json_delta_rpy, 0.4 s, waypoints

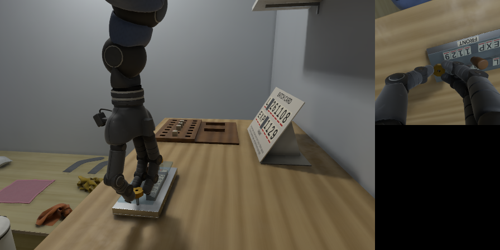R 115 -655 862, 0 0 -100, 96 -28 0, 15, tips 0 -19 176, 15 18 178, -15 19 177. Base. Camera -299 -848 1122, 94 18 -27, 19 -98 -1

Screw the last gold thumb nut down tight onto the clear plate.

{"arm": {"position": {"x": 0.2, "y": -0.1, "z": 0.9}, "rotation": {"roll": 0.1, "pitch": -0.1, "yaw": -11.3}, "grip": 0.00, "thumb": {"thumb_x": 0.0, "thumb_y": 7.0, "thumb_z": -3.0}, "index": {"index_x": 0.0, "index_y": -5.8, "index_z": -2.1}, "middle": {"middle_x": 0.0, "middle_y": -4.5, "middle_z": -1.0}}}
